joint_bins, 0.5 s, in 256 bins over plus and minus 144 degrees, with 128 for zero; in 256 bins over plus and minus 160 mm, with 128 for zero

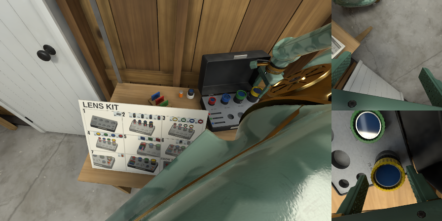R joints 34 101 -88 75 137 -48 102, 162 -709 913, 0 0 -100, 74 -67 0, 61. L joints 80 62 -66 127 139 -131 94, 362 268 1127, 0 1 -100, 30 95 1, 110. Torso joints 417. Base. Head -42 55. Camera 95 -48 1443, 43 -38 -82, -67 -74 0

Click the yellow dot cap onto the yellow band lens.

129 132 131 137 121 127 115 152 128 128 128 128 128 128 128 255 128 128 128 128 128 128
